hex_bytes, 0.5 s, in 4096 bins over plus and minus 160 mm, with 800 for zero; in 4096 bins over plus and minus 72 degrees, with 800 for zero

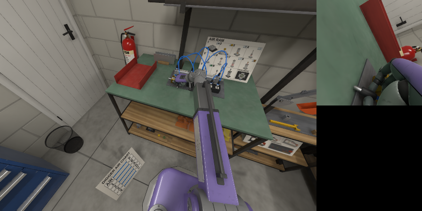R 166 564 695, 6 90 43, -91 -13 40, 0, tips 18 36 104, 19 58 104, 7 32 76, -8 29 69, -17 30 59. Base. Head 20 50. Camera 1396, 0 77 64, 100 0 0

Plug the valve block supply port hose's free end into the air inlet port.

7F47CC65C91979785DFEF8008008008008008008017FF7CC8018047E27FB80F7EB800800800800800
